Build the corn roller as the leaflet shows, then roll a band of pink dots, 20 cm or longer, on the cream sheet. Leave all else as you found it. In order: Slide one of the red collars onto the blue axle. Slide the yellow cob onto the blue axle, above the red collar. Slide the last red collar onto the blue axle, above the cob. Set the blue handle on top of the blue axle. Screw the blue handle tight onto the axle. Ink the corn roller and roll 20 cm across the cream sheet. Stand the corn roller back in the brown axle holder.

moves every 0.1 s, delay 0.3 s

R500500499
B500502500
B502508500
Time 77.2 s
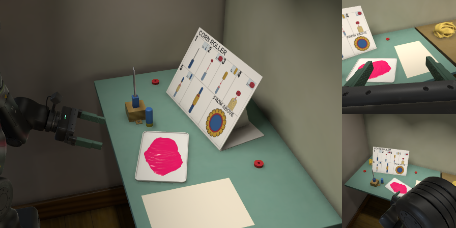C537 R453727531594533501501499400110e391623498

B504516500
B505525500
B507533499
B509540499
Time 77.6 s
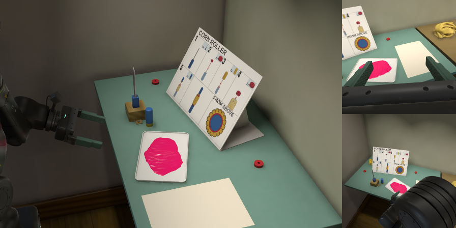C537 R453726534594533501501499400110e391623501

B510546500
B511552500
B512557499
B513562499
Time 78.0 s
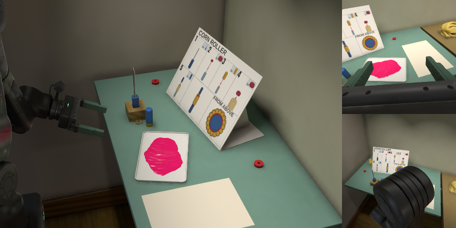C537 R453727548594533501501499400110e391623513

B514565499
B514567499
B514568499
B515569499
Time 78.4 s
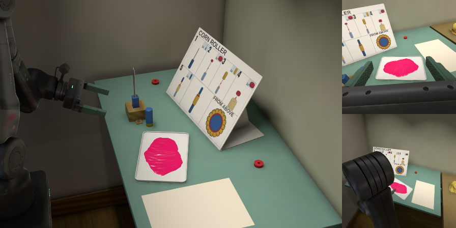C537 R452727574594533501501499400110e390623538

B515569500
B514567500
B513564499
B513561499
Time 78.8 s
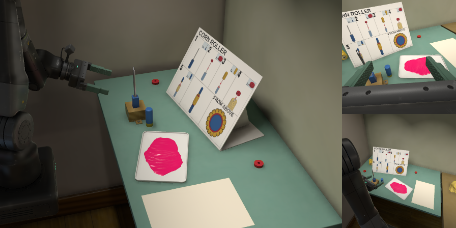C537 R452727605594533500501499400110e390623568

B512557499
B511552499
B510545499
B508538500
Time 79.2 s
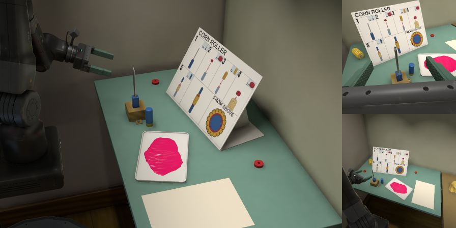C537 R452727636594533500501499400110e390623603

B507531500
B505524500
B503516500
B501508500
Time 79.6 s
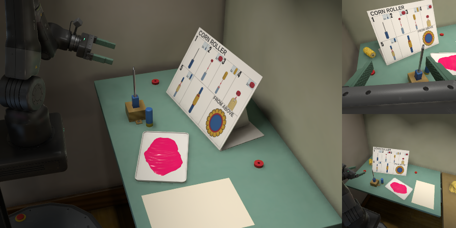C537 R452727652594533500500499400110e390623618

hold
hold
hold
hold
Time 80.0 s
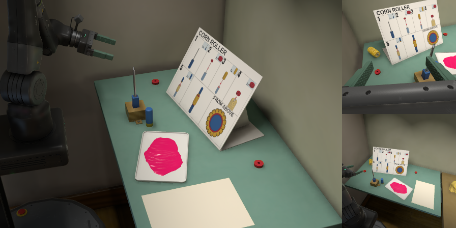C537 R452727658594533500500499400110e389623625

R504504504
R510510509500499501500
R518519517500498504500
R523526523499496506460
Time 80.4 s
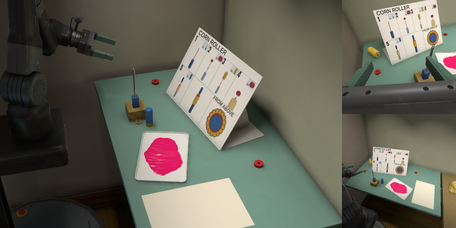C537 R452727658594533500500499400110e390623627

R527532528499494509460
R529535530499492511460
R529535530499492511460
R528536530499492512473
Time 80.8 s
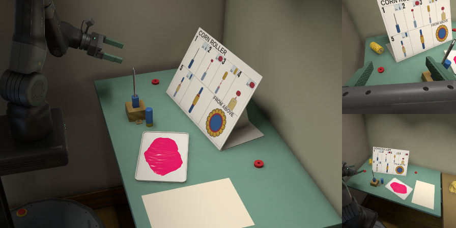C537 R462738668591541505506498400103e401628636

R528538529499492512500
R527538527499492511500
R525537523500494508500
R522534518500496505500
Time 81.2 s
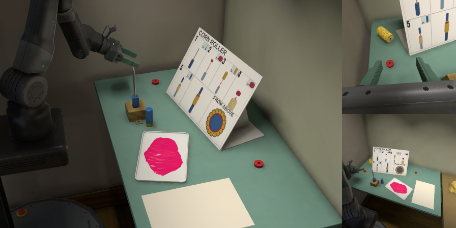C537 R473752679583555513516499401070e412634641

R515527511
R509518504
R503508501
hold
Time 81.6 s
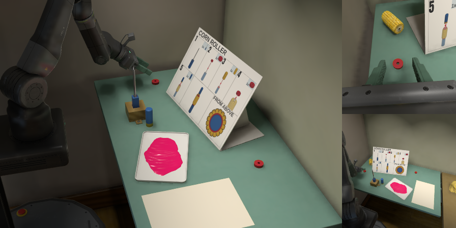C537 R484769689576563518523500403054e429646649

hold
hold
hold
hold
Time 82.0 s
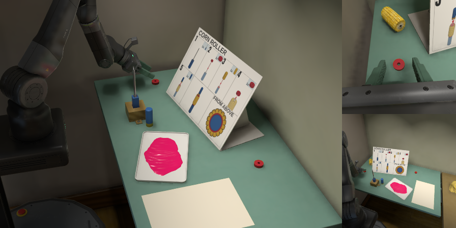C537 R485771689576563518524500403054e431648651

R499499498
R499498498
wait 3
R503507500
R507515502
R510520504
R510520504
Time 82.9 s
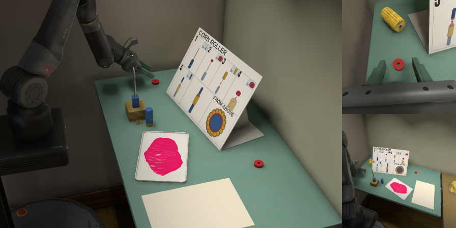C537 R485771689576563518524500403054e431648650

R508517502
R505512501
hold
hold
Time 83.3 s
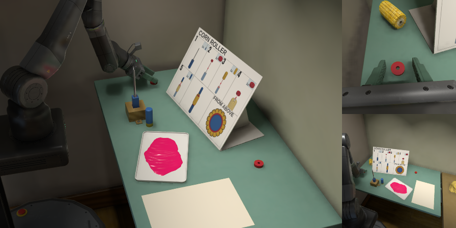C537 R489779691576563518523500403054e436655654

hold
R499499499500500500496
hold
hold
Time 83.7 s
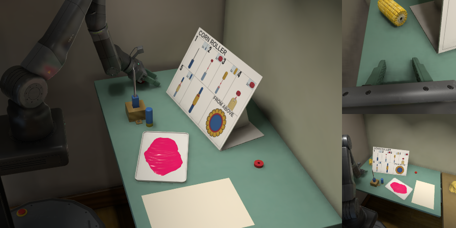C537 R491782691576563518523500403054e439658655

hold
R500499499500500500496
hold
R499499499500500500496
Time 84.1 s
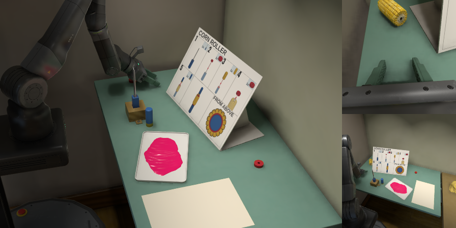C537 R491782691576563518523500403050e439658655

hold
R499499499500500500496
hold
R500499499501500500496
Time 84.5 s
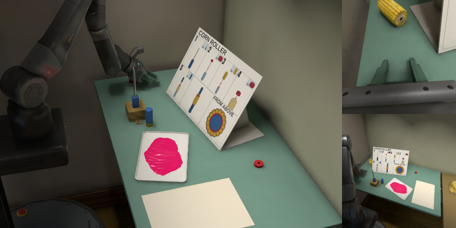C537 R491782691576563518523500403043e439658655

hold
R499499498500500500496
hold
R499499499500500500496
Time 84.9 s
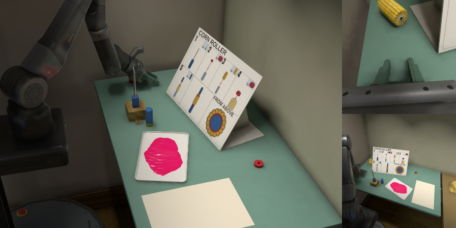C537 R491782691575563518523500403035e439658655

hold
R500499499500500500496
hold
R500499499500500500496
